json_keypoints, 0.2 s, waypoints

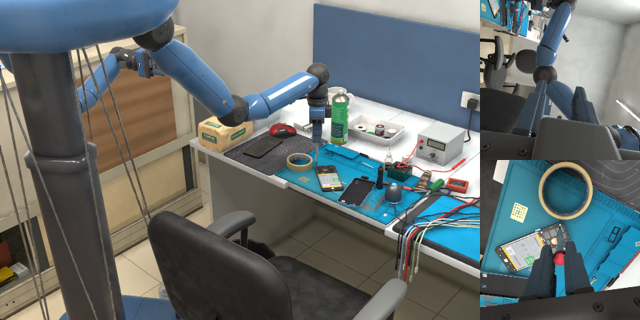R 432 -620 876, 0 -1 -100, 100 4 0, 16. L 473 -112 1097, -35 -94 -1, -1 0 100, 35. Base. Camera -1325 -737 1774, 85 19 -49, 19 -98 -4
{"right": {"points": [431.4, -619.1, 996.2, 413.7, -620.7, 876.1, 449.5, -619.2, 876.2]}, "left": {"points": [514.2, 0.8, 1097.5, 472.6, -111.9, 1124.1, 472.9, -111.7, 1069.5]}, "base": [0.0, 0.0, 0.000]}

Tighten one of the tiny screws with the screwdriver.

{"right": {"points": [429.5, -618.9, 991.8, 420.7, -614.8, 871.8, 439.4, -623.1, 871.9]}, "left": {"points": [514.6, 0.2, 1097.4, 473.0, -112.5, 1123.9, 473.3, -112.3, 1069.4]}, "base": [-0.1, 0.0, 0.000]}
